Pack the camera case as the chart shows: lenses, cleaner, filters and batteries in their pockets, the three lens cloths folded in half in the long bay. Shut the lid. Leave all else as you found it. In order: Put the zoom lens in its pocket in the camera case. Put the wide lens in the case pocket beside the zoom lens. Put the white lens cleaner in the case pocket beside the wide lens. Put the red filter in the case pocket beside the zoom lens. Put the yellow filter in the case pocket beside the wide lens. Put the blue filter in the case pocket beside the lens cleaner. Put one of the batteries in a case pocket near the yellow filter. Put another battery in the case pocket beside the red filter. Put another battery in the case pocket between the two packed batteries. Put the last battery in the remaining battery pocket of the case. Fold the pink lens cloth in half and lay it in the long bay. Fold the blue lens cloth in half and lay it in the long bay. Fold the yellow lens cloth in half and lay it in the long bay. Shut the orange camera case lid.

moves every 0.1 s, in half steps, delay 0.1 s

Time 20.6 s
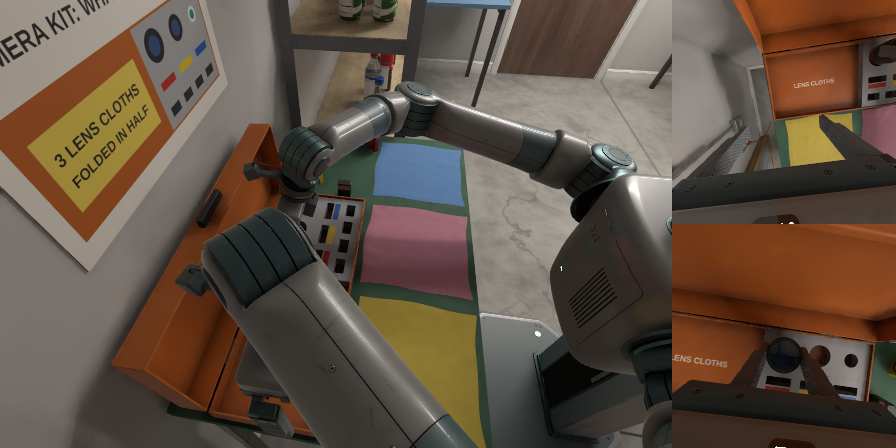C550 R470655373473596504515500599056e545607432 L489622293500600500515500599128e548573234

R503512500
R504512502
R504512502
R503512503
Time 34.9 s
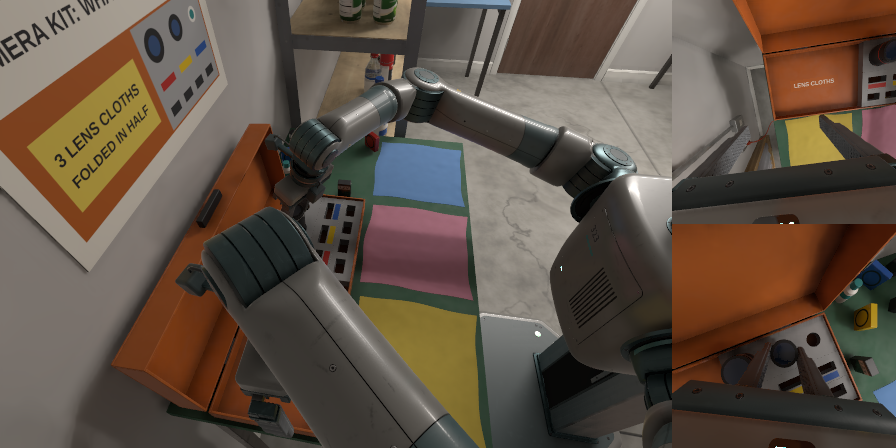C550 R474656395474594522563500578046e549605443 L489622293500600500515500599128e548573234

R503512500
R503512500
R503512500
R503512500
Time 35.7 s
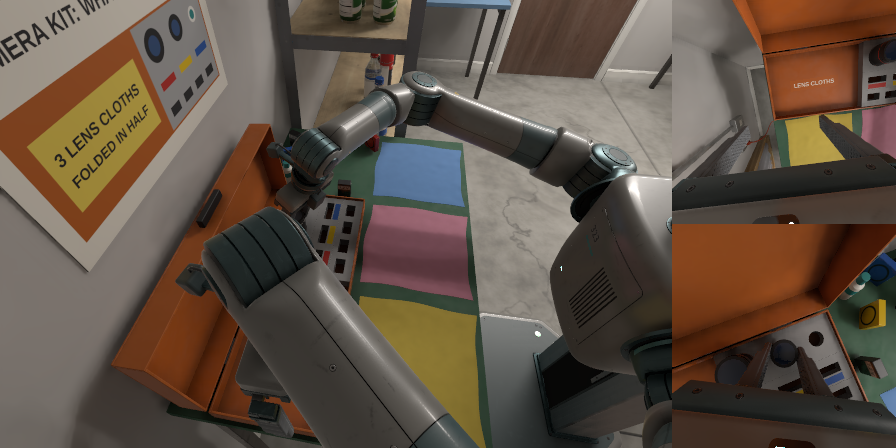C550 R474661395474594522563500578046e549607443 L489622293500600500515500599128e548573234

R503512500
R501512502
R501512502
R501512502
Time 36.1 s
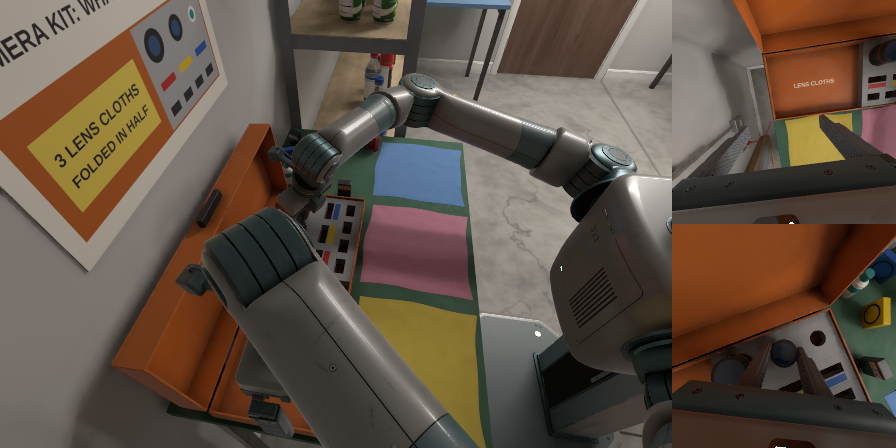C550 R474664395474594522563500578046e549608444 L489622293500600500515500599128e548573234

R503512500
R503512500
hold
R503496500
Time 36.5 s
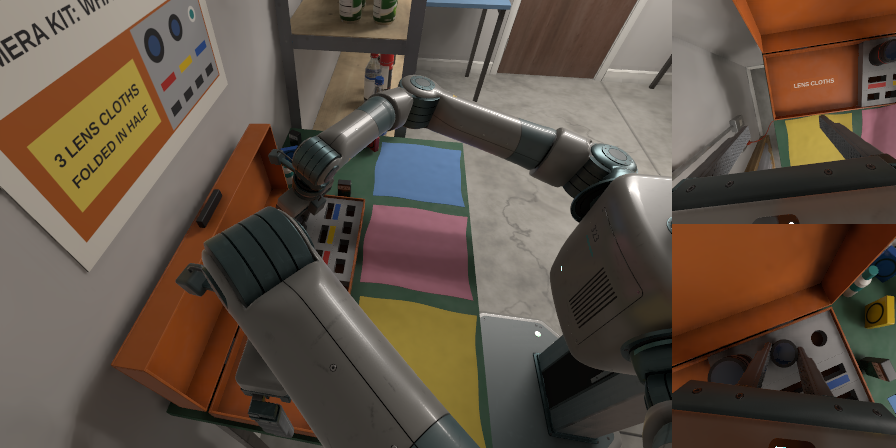C550 R474665395473594522563500578046e549609444 L489622293500600500515500599128e548573234

hold
hold
hold
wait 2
R501498502500500500509
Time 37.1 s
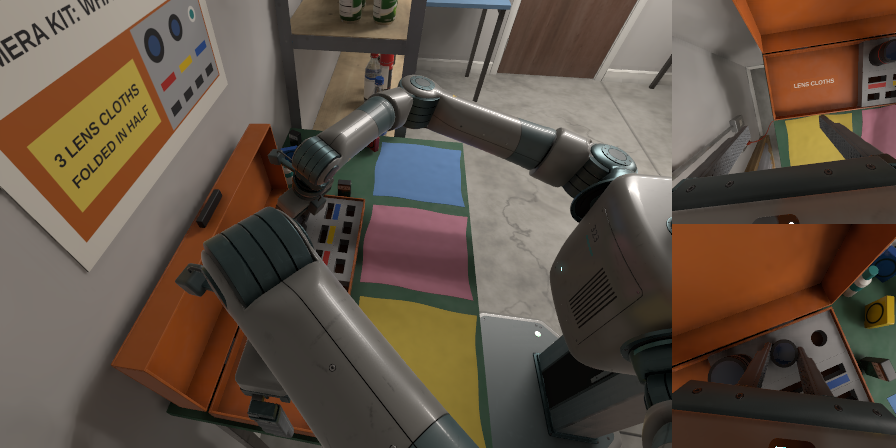C550 R474665395474594522563500578046e549609444 L489622293500600500515500599128e548573235

hold
hold
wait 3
R506492501
R507484499
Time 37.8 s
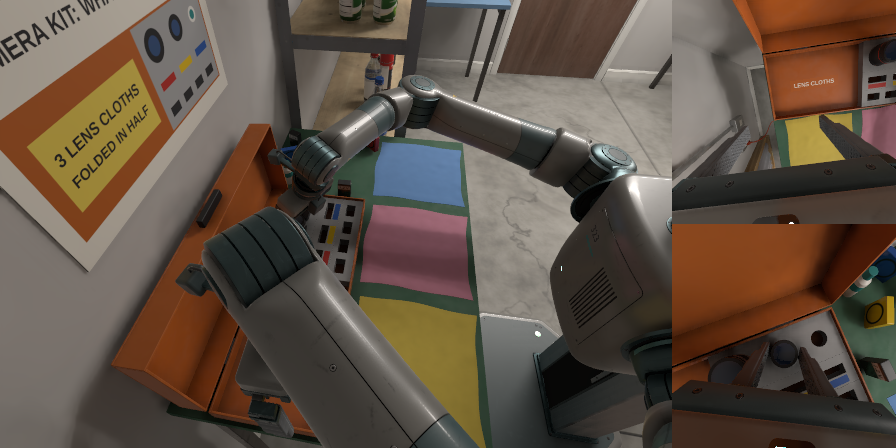C550 R474665395474594522563500578055e549609444 L489622293500600500515500599128e548573234

R510468500
R511456501
R514440502
R517432502500498503497
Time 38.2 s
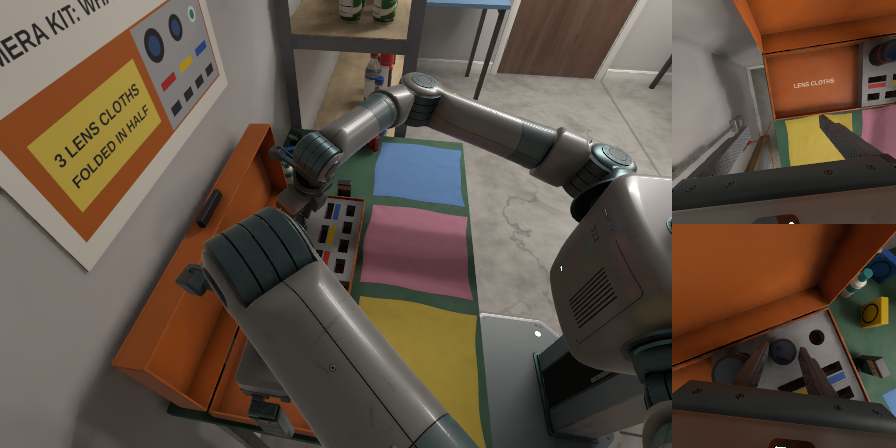C550 R475662395474594522563500578055e549607444 L489622293500600500515500599128e548573234

R518432509500494503500
R519438521500488503497
R517450540503480503500
R518462560502472506497
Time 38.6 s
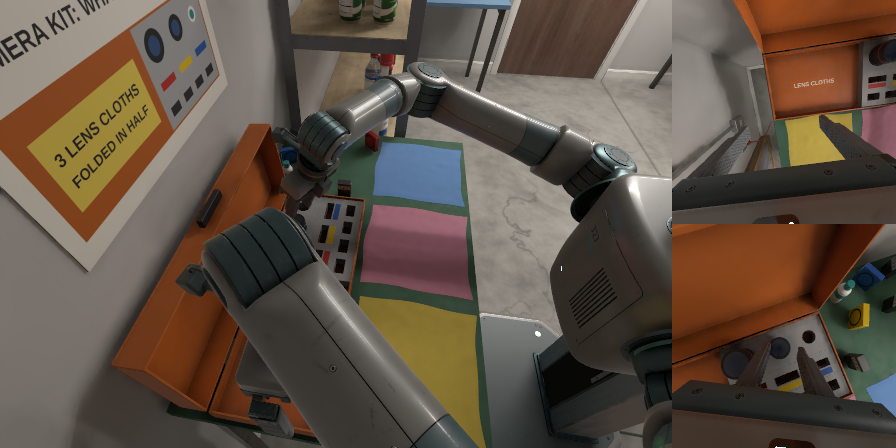C550 R478651396472594521561501579049e551602446 L489622293500600500515500599128e548573235

R516472577503464507500
R516480590505458509500
R515486596505456509500
R515488598505454509500
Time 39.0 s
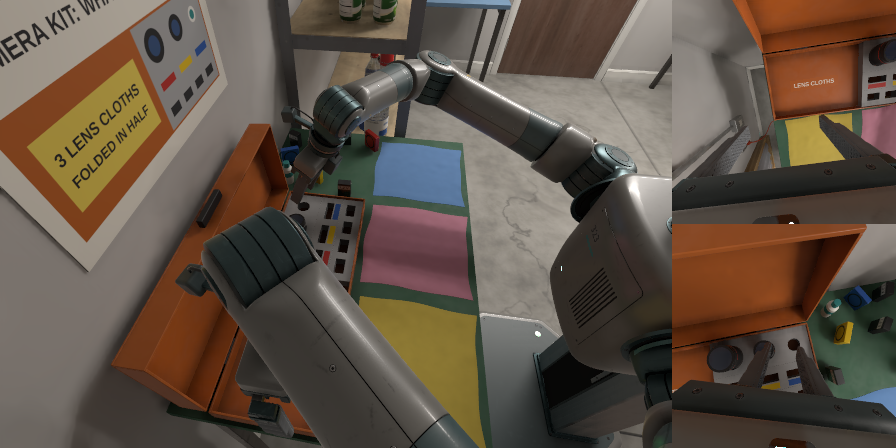C550 R480646407465592517546501589046e559601458 L489622293500600500515500599128e548573235

R509492598503454510500
R502496598503454510500
R488502600503456510500
R475510600502458509500
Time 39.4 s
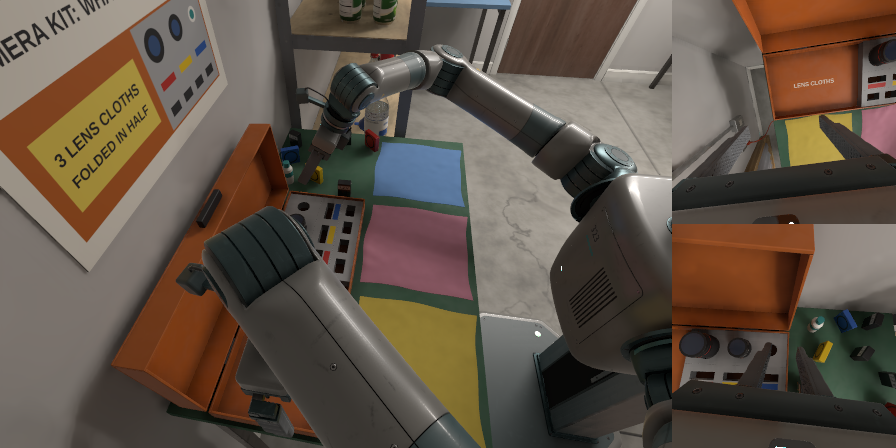C550 R481645422457590509522501598046e570605473 L489622293500600500515500599128e548573235

R464516596502460509500
R459522589502464509500
R458528572501470507500
R461532554499478506500
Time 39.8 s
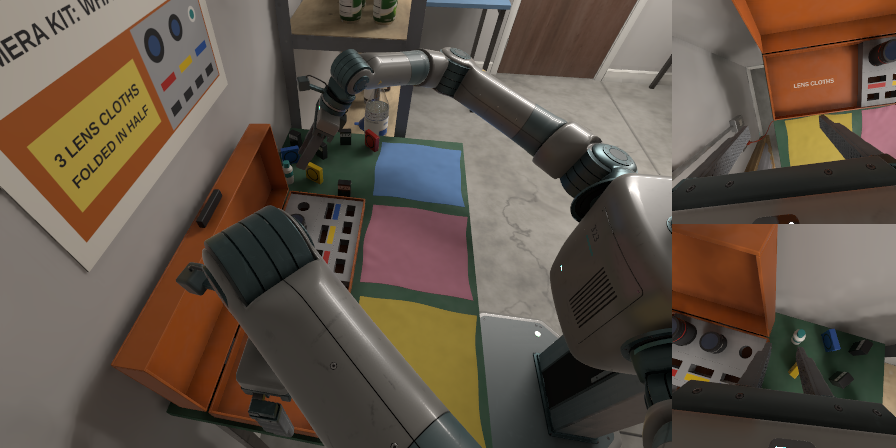C550 R476647438452588499499501600046e578611482 L489622293500600500515500599128e548573235

R465534533
R470536517
R474538506501498502500
R476540502
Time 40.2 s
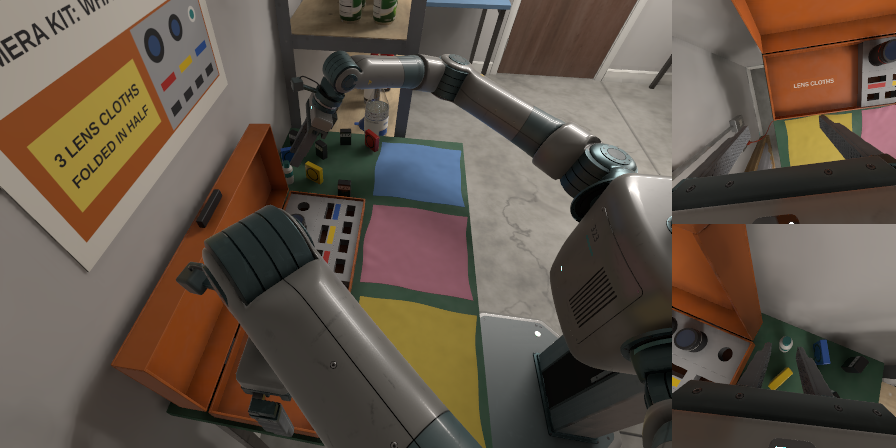C550 R470653445450587494489501599046e578616484 L489622293500600500515500599128e548573235

R476540499
R476538499
R479536499
R480530498
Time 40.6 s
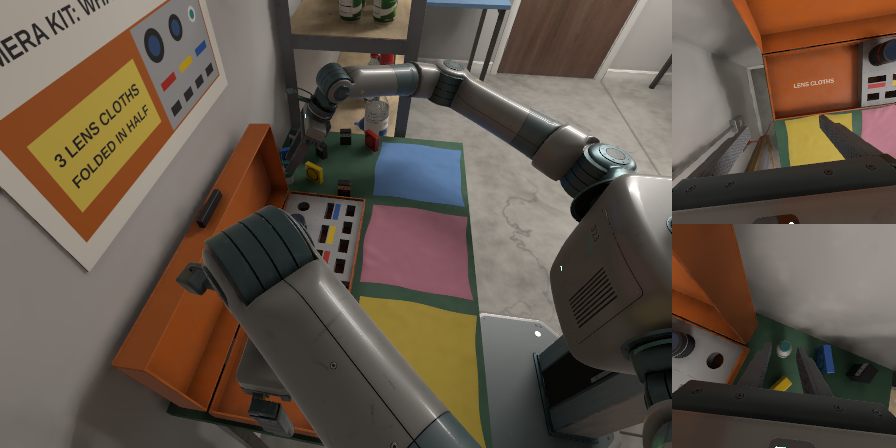C550 R466660445450587494489500599046e576619482 L489622293500600500515500599128e548573235

R486524498
R490518500
hold
hold
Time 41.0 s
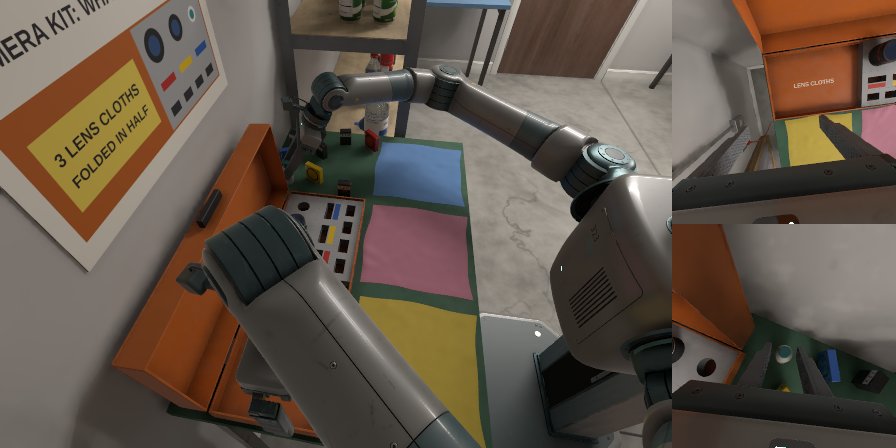C550 R463664445450587494489500599046e574621481 L489622293500600500515500599128e548573235

hold
R502498499
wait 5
R500496497
hold
hold
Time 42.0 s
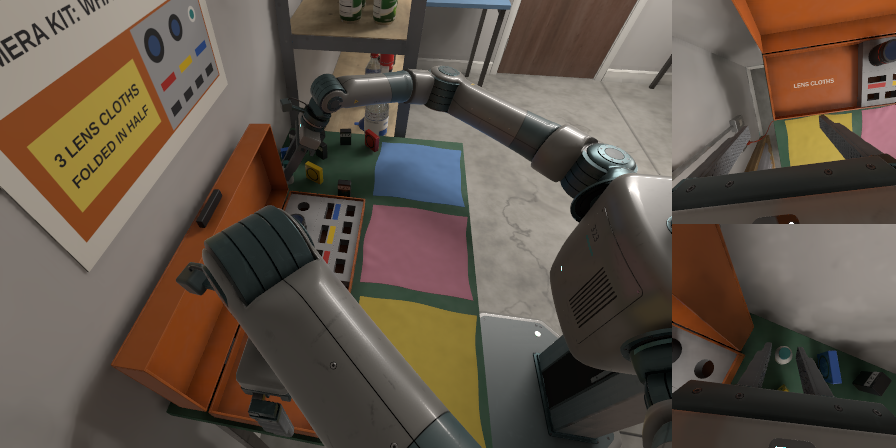C550 R462665445450586494489500599046e574622481 L489622293500600500515500599128e548573235

R502498499
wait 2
R503498500
R503498503500500500497
hold
R501498502500500500497
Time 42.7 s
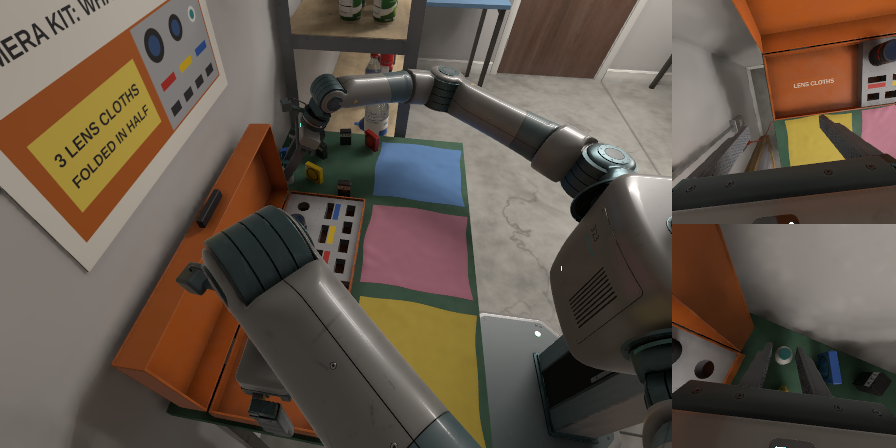C550 R462665445450586494489500599043e574621481 L489622293500600500515500599128e548573235

hold
R502498499500500500497
hold
R502496499500500500497
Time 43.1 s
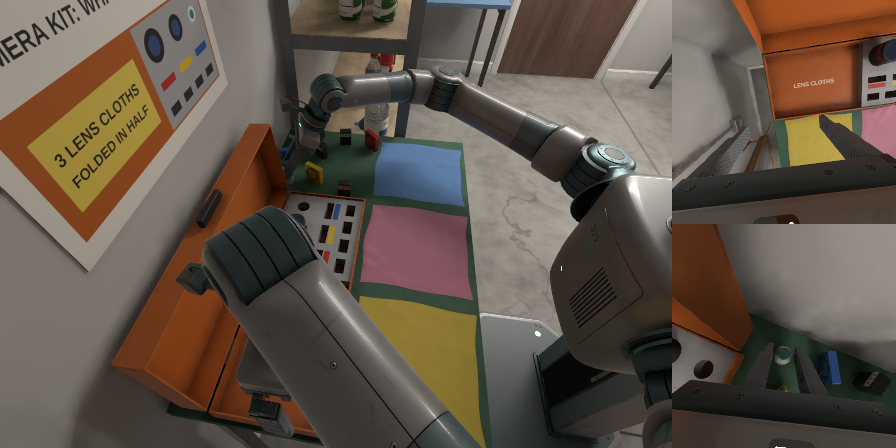C550 R462665445450587494489500599037e574622481 L489622293500600500515500599128e548573235

hold
R503496500501500502497
hold
R503498500500500500497
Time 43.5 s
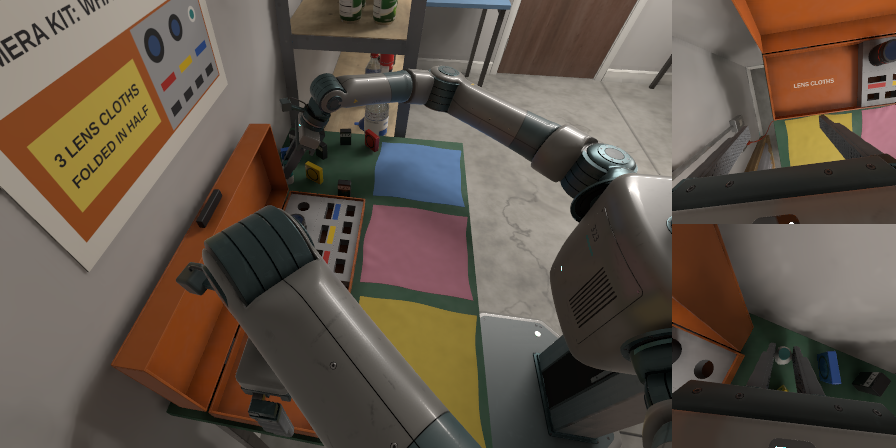C550 R462665445450586494489500599031e574621480 L489622293500600500515500599128e548573235

R503498500500500500500
R502498499500500500497
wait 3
R502492499
R504484499
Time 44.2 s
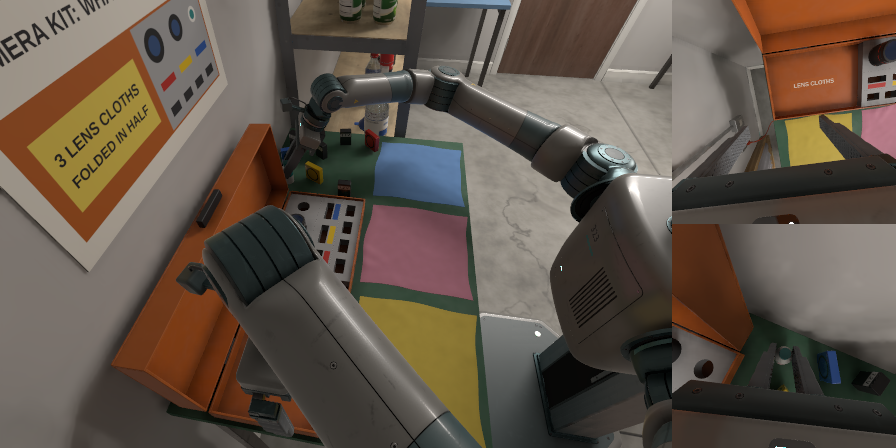C550 R462665445450586495489500599029e574621481 L489622293500600500515500599128e548573235

R504470499
R507456499
R507442499
R510434497
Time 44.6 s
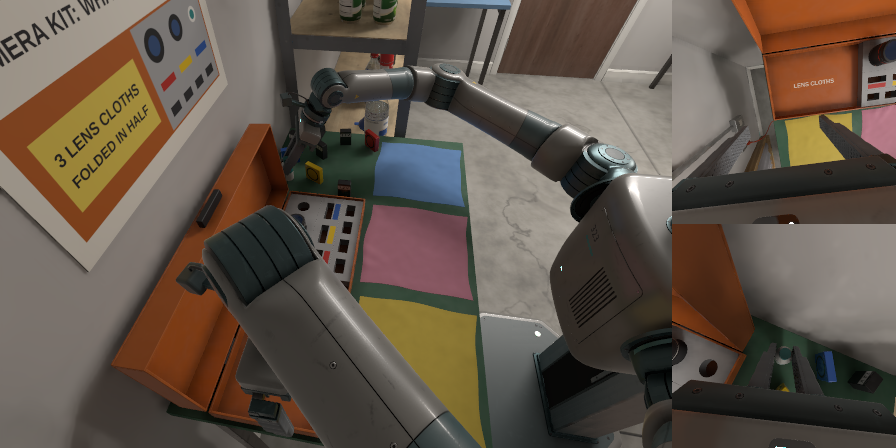C550 R463661445450586494489500599029e574620481 L489622293500600500515500599128e548573235

R515430493500502500500e499460493
R522432490500504500500
R539444481500510500500
R554456472500514500500
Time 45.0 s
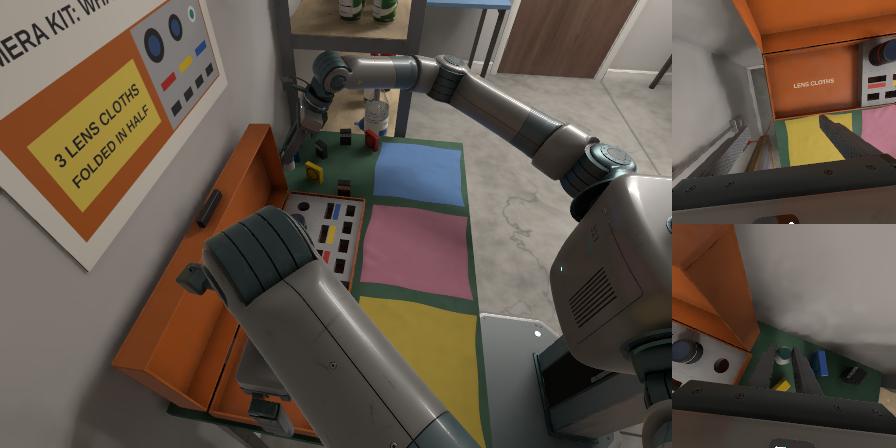C550 R465650444450586495490500600029e574614480 L489622293500600500515500599128e548573235

R564472459500518500500
R564484446499520498500
R551492433499520498500
R537498424499518498500
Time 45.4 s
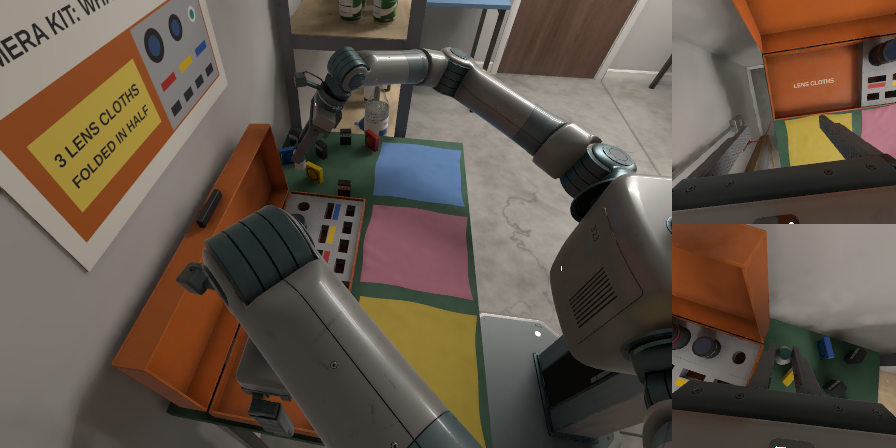C550 R474646438449586500500500600029e577610482 L489622293500600500515500599128e548574235

R520500417500518500500
R510502417500516500500
R503506421500514500500
R500512430500512500500
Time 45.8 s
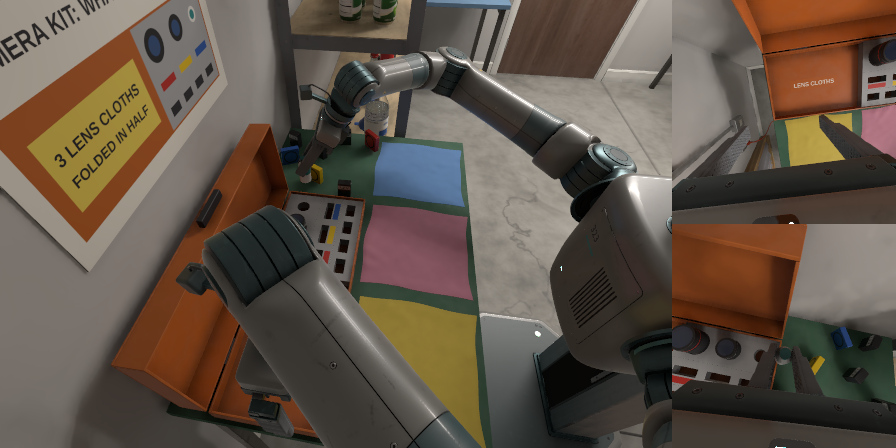C550 R477646425450586505510500600029e574608478 L489622293500600500515500599128e548574235

R499520442
R498526456499506498500
R498530468
R498528478
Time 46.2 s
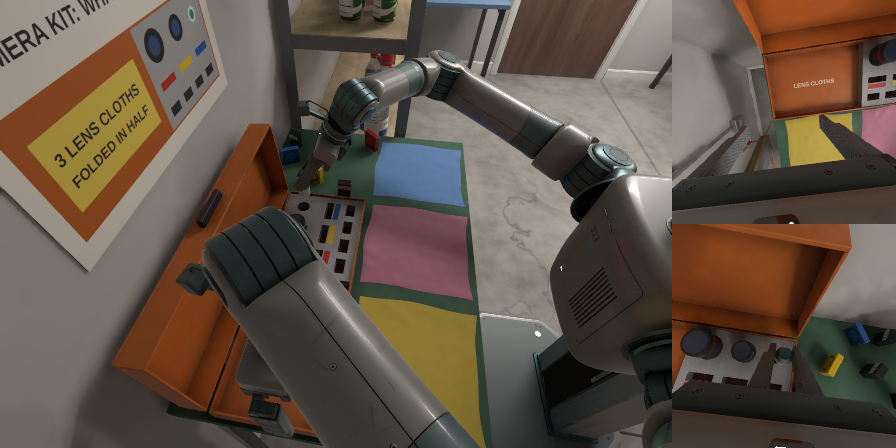C550 R477650416450587507515500599029e568608472 L489622293500600500515500599128e548574235

R499524486500500500500
R498516491
hold
R500502497
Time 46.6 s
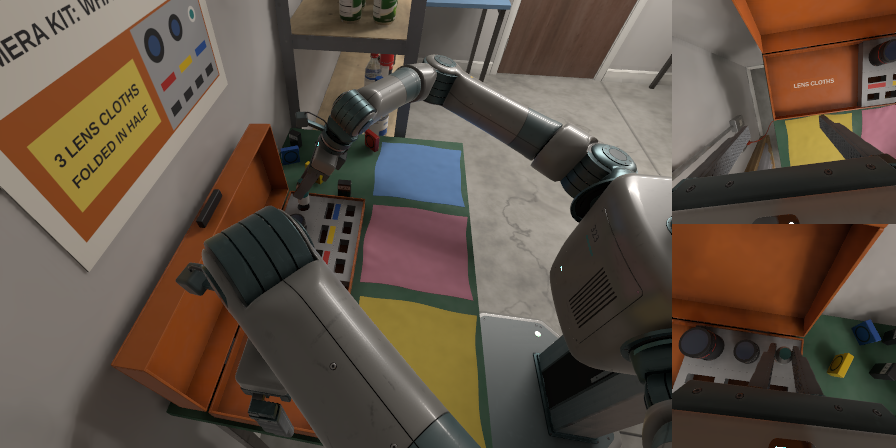C550 R476654413451587507515500599029e566610471 L489622293500600500515500599128e548574235

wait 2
R503500500
R503502500
R503506500
R500510500
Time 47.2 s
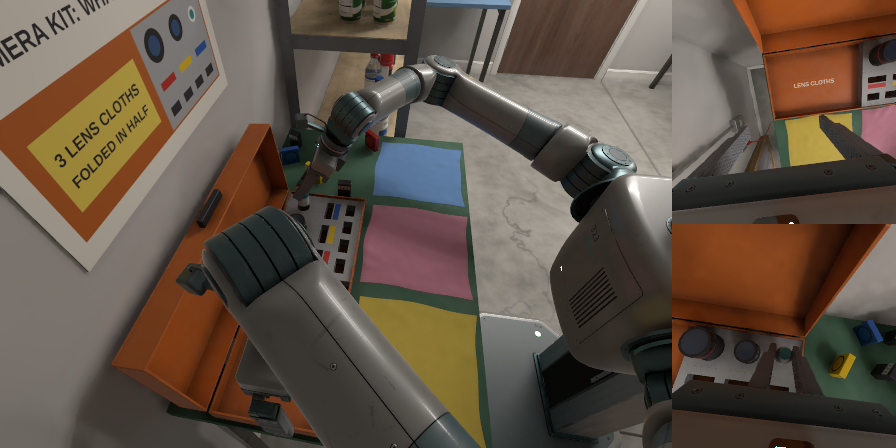C550 R476654413451587507515500599029e566610471 L489622293500600500515500599128e548574235

R500512500
R500514500
R503514500
R503514500
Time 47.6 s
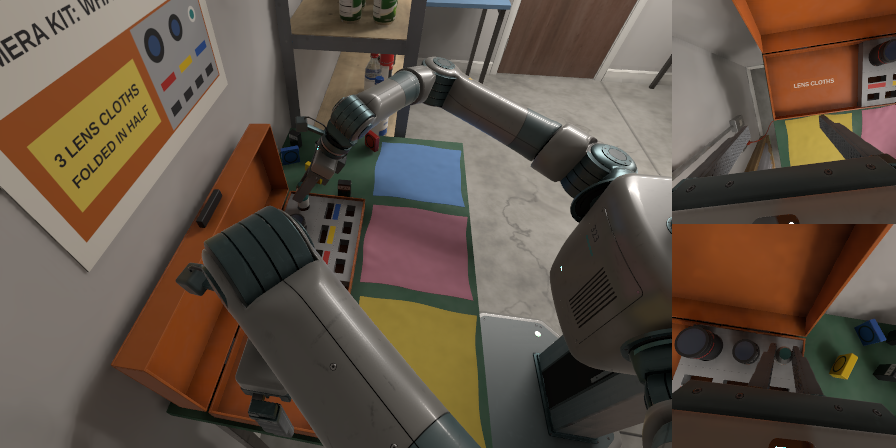C550 R476656413451587507515500599029e566611471 L489622293500600500515500599128e548574235

R503514500
R503514500
R503512500
R503512500
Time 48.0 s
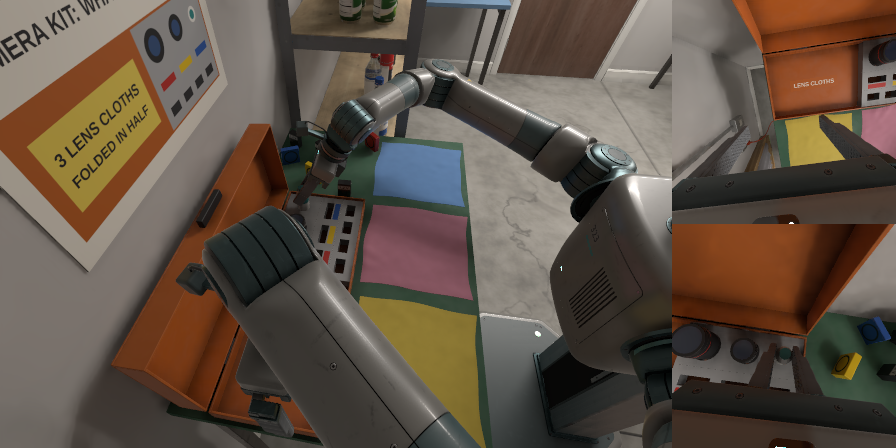C550 R476659413451587507515500599029e566613471 L489622293500600500515500599128e548574235

R503512500
R502514499
R502514499
R502514499
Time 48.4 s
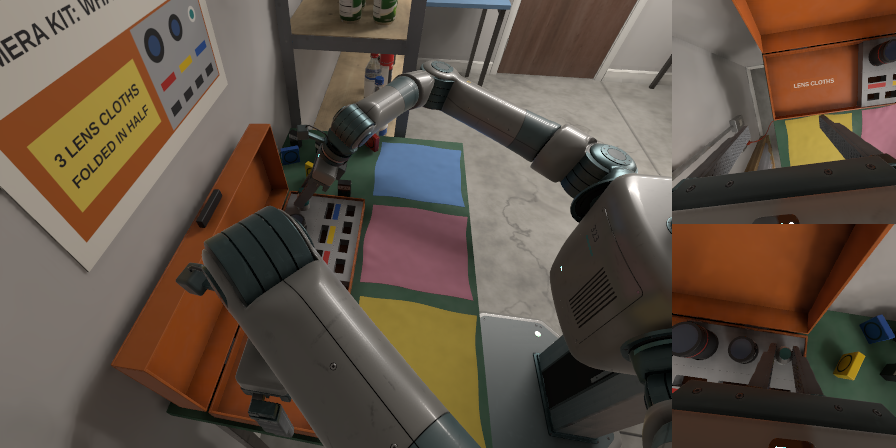C550 R476661413451587507515500599029e566614471 L489622293500600500515500599128e548574235

R503514500
R503512500
R501510502
R503498500
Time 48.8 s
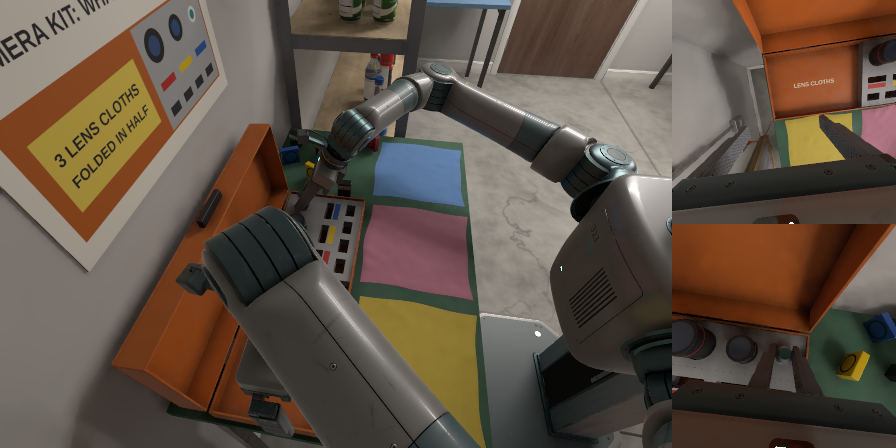C550 R476663413451587507515500599029e566615472 L489622293500600500515500599128e548574235

hold
hold
hold
hold
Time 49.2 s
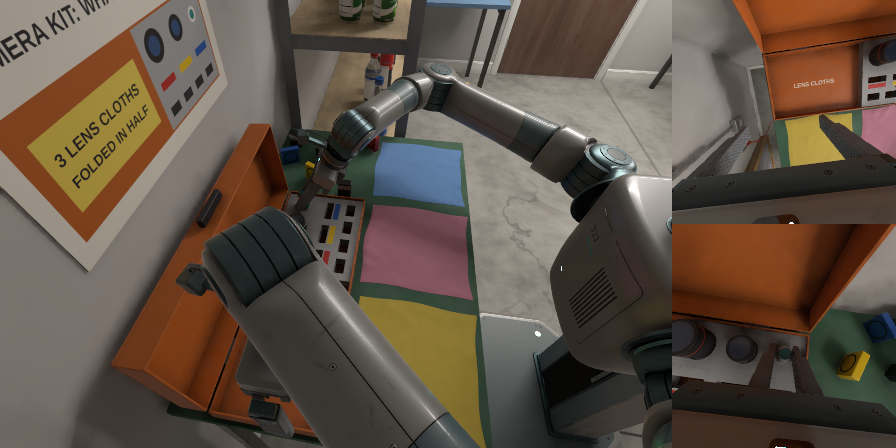C550 R476663413450587507515500599029e566615472 L489622293500600500515500599128e548574235

hold
R501498502500500500509
hold
hold
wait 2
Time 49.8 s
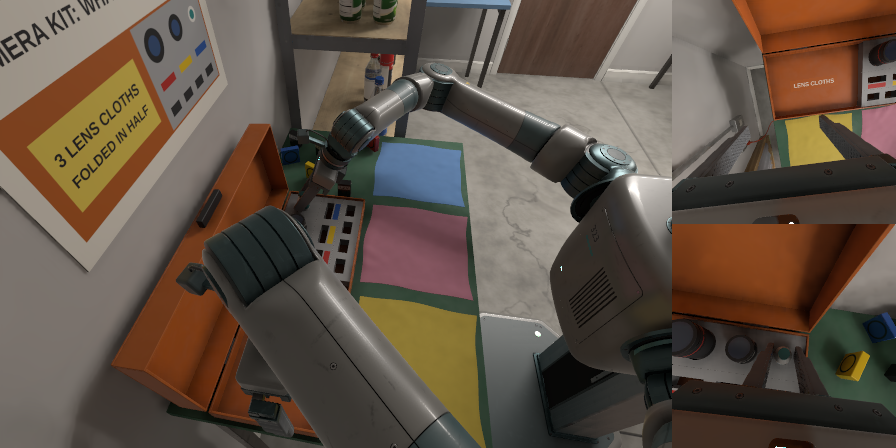C550 R476664413451587507515500599038e566615472 L489622293500600500515500599128e548574235

hold
R503490500
R503482500
R504468499
R506456498
R506442498
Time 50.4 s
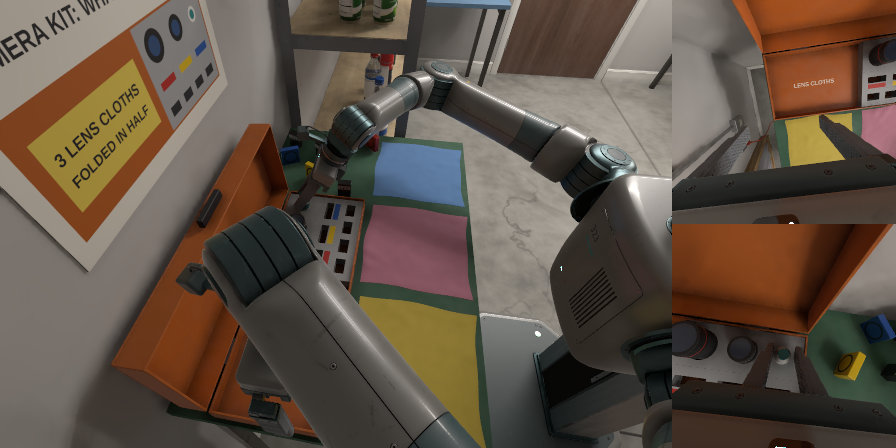C550 R476661413450587507515500599038e566614471 L489622293500600500515500599128e548574235

R507432499
R511428504500502500500
R517432512499506498497
R525442528499512498500
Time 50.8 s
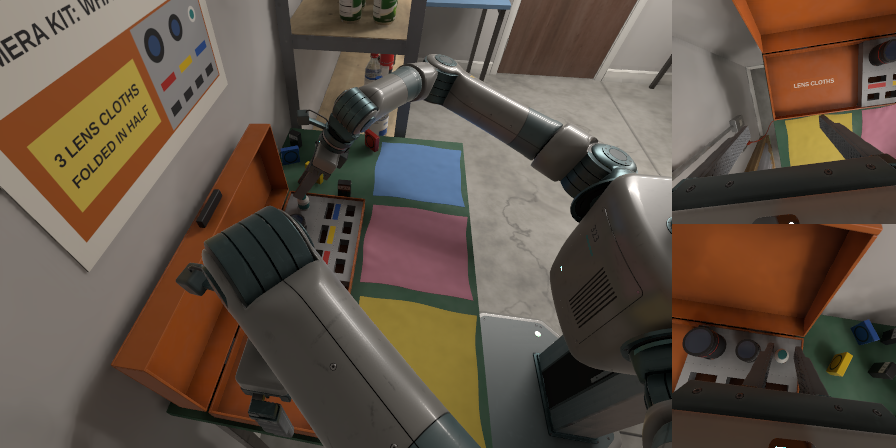C550 R477651413451587507515500599038e566609471 L489622293500600500515500599128e548574235

R538456547496518495500
R552472568497524493500
R563484585495530491500
R572494596494534489500
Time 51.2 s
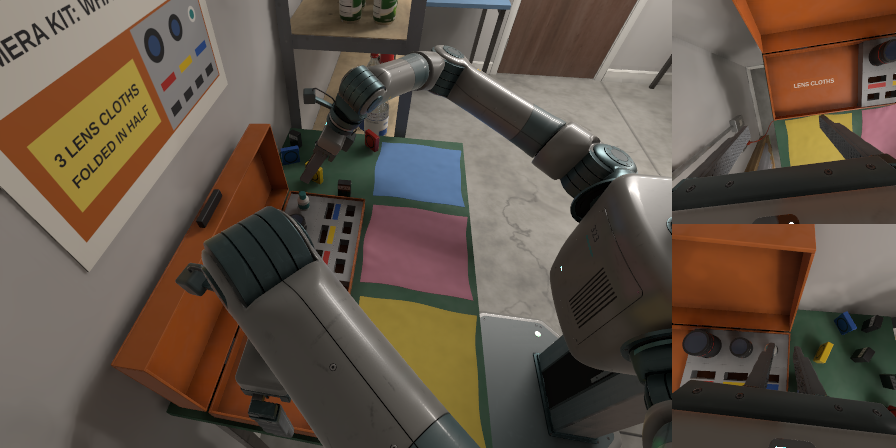C550 R483644421454588511525502597035e570606473 L489622293500600500515500599128e548574235

R576498601494538489500
R577500602494538489500
R578502604494538489500
R578504604494536489500
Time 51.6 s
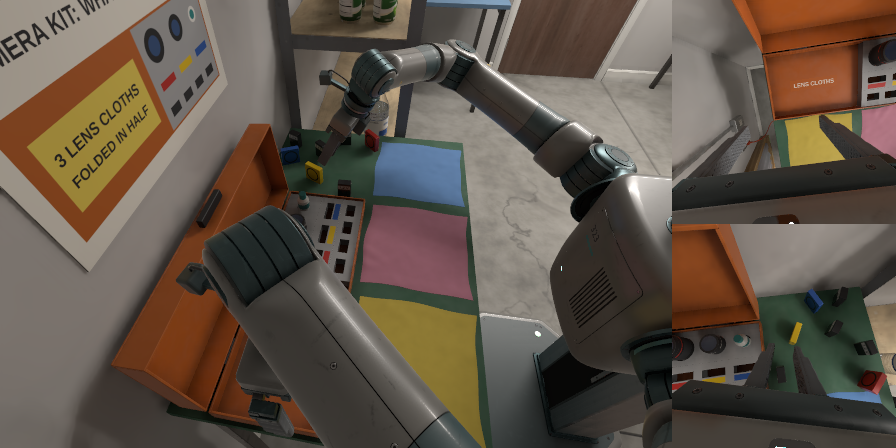C550 R495644437461591516544503590035e579606482 L489622293500600500515500599128e548574235

R578504604494536489500e566506547
R577506602494534489500
R576508601494534489500
R576508601494532489500
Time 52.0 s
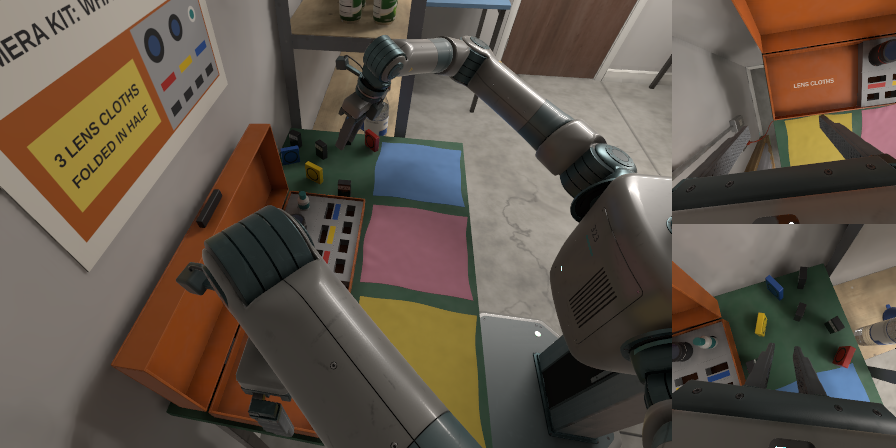C550 R507645454470593519561503579035e590607490 L489622293500600500515500599128e548574235

R576510601495532491500
R576510601495532491500
R573512598495530491500
R567516587495528491500
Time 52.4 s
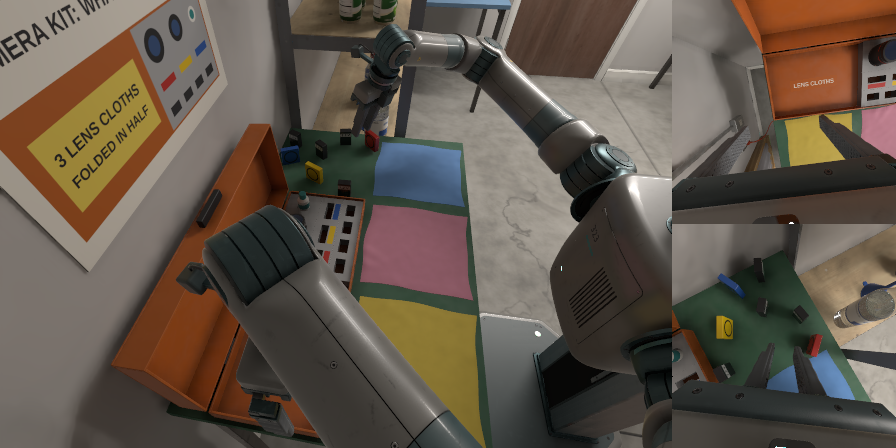C550 R518647470478595521574502567035e601610497 L489622293500600500515500599128e548574235

R556522573497524493500
R539528556498518494500
R526536538
R512542521e516512507
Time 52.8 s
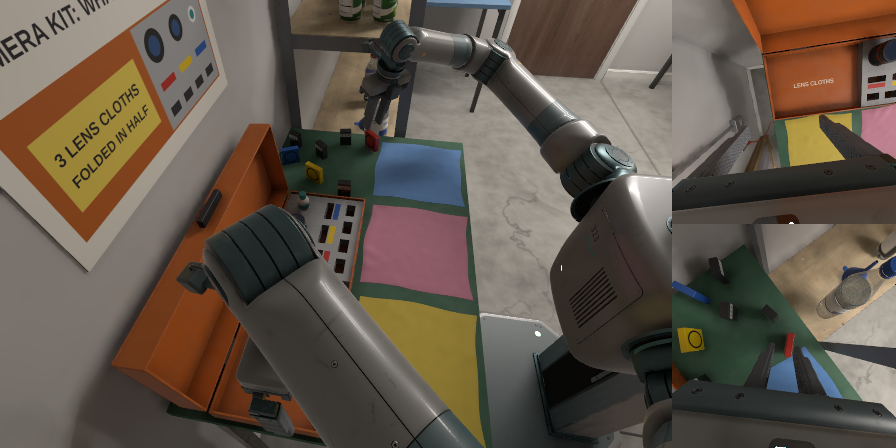C550 R527651482485597521582501557035e610613501 L489622293500600500515500599128e548574235

R504546512
R499548508
R497548505
R498546504
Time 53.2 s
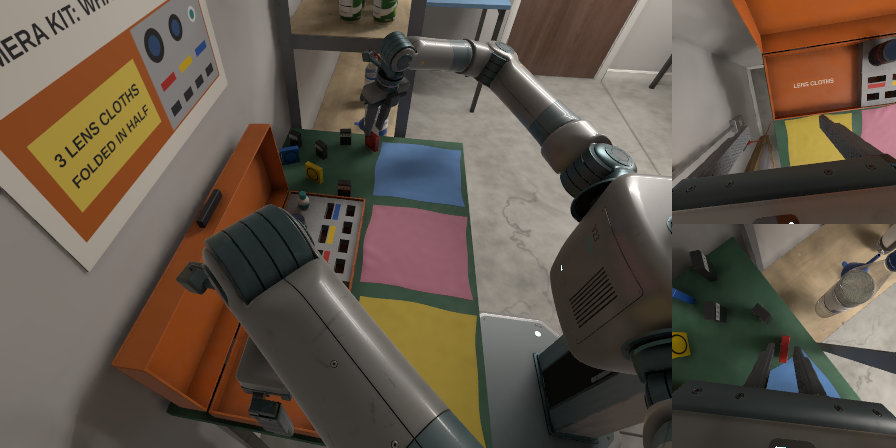C550 R527658484485597521583500556035e613615502 L489622293500600500515500599128e548574235

R498540504
R500530503
R498518501
R500510500
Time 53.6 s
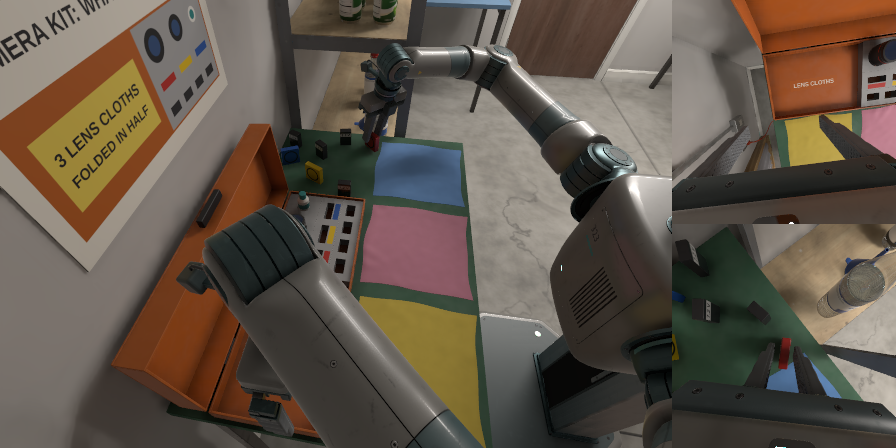C550 R527665485485597521583500556035e613618503 L489622293500600500515500599128e548574235

hold
hold
hold
hold
R503496497500500500497
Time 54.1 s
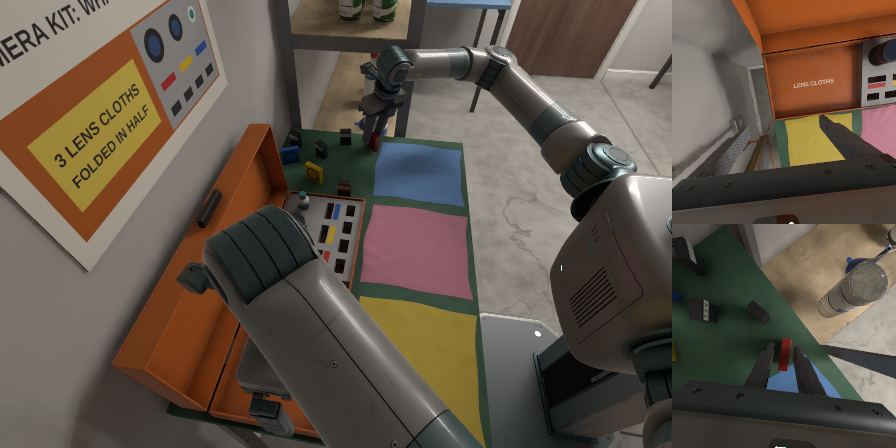C550 R527666485485597521583500556035e613619503 L489622293500600500515500599128e548574235

hold
R502496499500500500497
R502498499
R502498499500500500497
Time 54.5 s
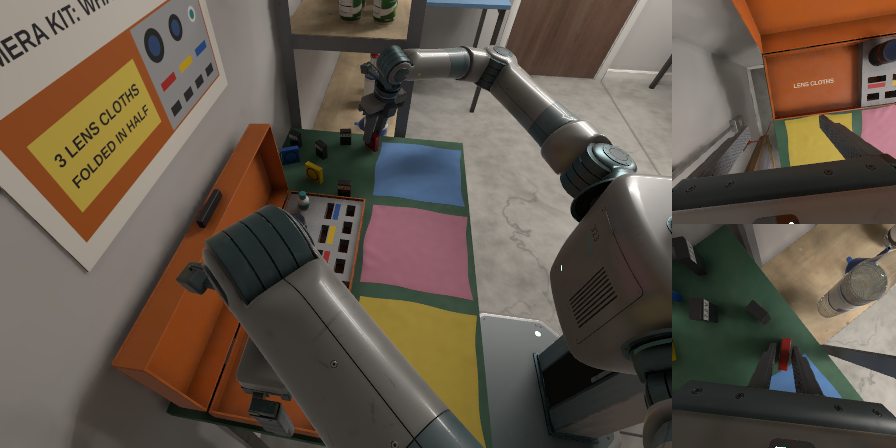C550 R527666485485597521583500556029e614619503 L489622293500600500515500599128e548574235

hold
R502498499500500500497
hold
R502498499500500500497
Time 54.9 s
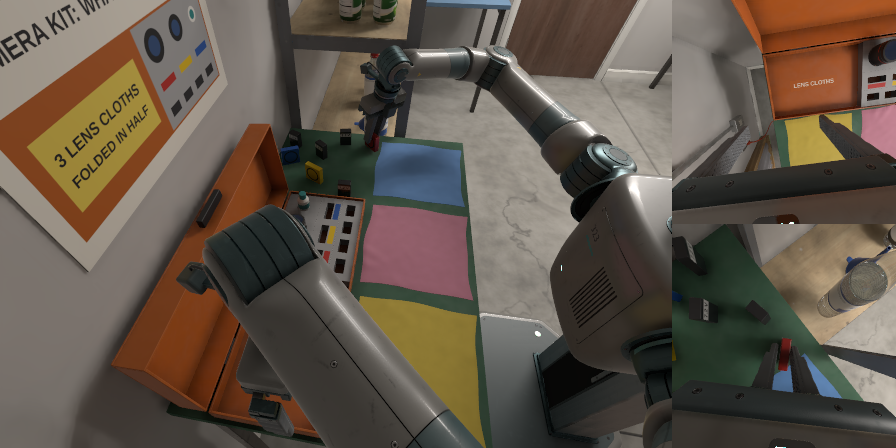C550 R527666485485597521583500556023e613619503 L489622293500600500515500599128e548574235

hold
R502496499501500502497
hold
R502496499500500500497
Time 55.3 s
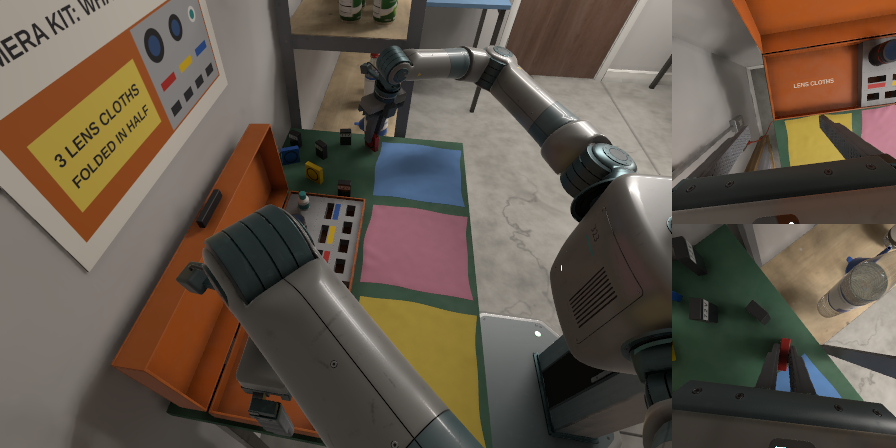C550 R527666485485597521583500556017e613619503 L489622293500600500515500599128e548574235

hold
hold
hold
hold
hold
